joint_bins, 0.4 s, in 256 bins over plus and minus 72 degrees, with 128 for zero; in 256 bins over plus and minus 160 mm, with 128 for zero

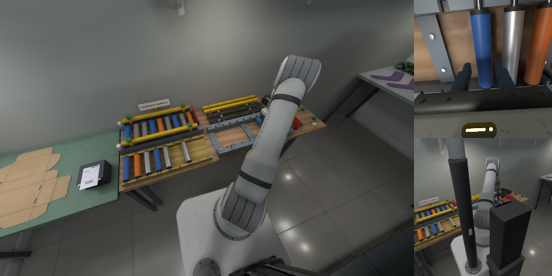R joints 43 47 87 0 45 -46, 505 -417 71, 0 0 -100, 6 -100 0, 42. Torso joints 522. Base. Camera -4 129 740, 59 -17 -79, -28 -96 0

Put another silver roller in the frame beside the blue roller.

119 114 149 128 121 137 104 128 128 128 128
